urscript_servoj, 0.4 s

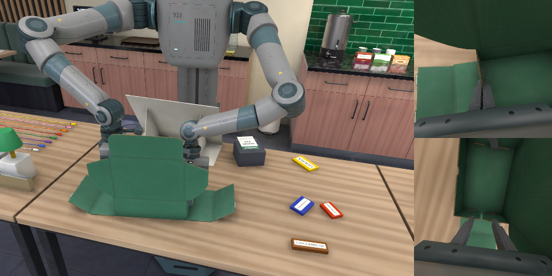R joints 86 33 -123 102 77 -57 -19, 561 -190 94, 1 0 -100, 100 6 1, 53. L joints 63 21 -108 102 36 -73 101, 549 58 19, 34 2 -94, 6 -100 0, 2. Torso joints 893. Base. Camera 1336 181 724, -87 -7 -48, -11 99 4
servoj([1.5013, 0.5693, -2.1407, 1.7723, 1.3484, -0.9894, -0.3390]) # right
rq_move(149) # right
servoj([1.1013, 0.3678, -1.8891, 1.7786, 0.6343, -1.2738, 1.7625]) # left
rq_move(250) # left
set_torso([0.893])
set_base([0.000, 0.000, 0.0000])

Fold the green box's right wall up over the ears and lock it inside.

servoj([1.5125, 0.7937, -2.0954, 1.8179, 1.4469, -0.9301, -0.0155]) # right
rq_move(240) # right
servoj([1.1023, 0.3659, -1.8883, 1.7762, 0.6404, -1.2775, 1.7615]) # left
rq_move(255) # left
set_base([0.000, 0.000, 0.0001])
